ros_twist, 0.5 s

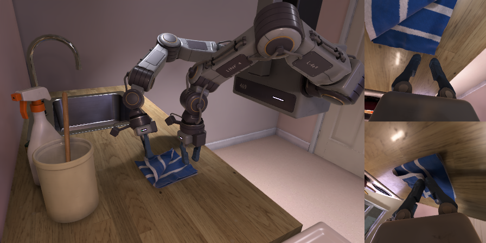R 454 -70 44, -9 46 -88, -15 -88 -45, 1. L 360 31 61, 0 1 -100, -99 -10 0, 18. Base. Camera 679 550 440, -44 -80 -39, -88 47 3

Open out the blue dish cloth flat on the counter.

right_twist: {linear: {x: 0.000, y: 0.000, z: 0.000}, angular: {x: 0.00, y: 0.00, z: -0.01}}
right_gripper: {position: 0.000}
left_twist: {linear: {x: -0.001, y: -0.015, z: -0.003}, angular: {x: 0.00, y: 0.00, z: -0.03}}
left_gripper: {position: 0.018}
cmd_vel: {linear: {x: 0.000, y: 0.000}, angular: {z: 0.000}}
